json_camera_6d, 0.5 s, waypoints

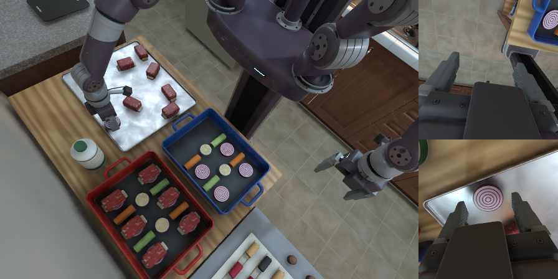R -359 -76 788, -14 41 90, -54 -80 27, 76. L 351 117 610, -15 41 90, -68 -70 21, 94. Base. Camera 774, 15 -41 -90
{"right": {"position": [-0.359, -0.076, 0.788], "rotation": [-0.831, 0.445, -0.333, -0.537, -0.798, 0.274], "gripper": 0.076}, "left": {"position": [0.351, 0.117, 0.610], "rotation": [-0.717, 0.582, -0.384, -0.681, -0.703, 0.206], "gripper": 0.094}, "base": [0.000, 0.000, 0.000]}

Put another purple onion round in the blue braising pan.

{"right": {"position": [-0.361, -0.066, 0.808], "rotation": [-0.831, 0.444, -0.336, -0.537, -0.798, 0.275], "gripper": 0.076}, "left": {"position": [0.351, 0.117, 0.610], "rotation": [-0.717, 0.582, -0.384, -0.681, -0.703, 0.206], "gripper": 0.094}, "base": [0.000, 0.000, 0.000]}
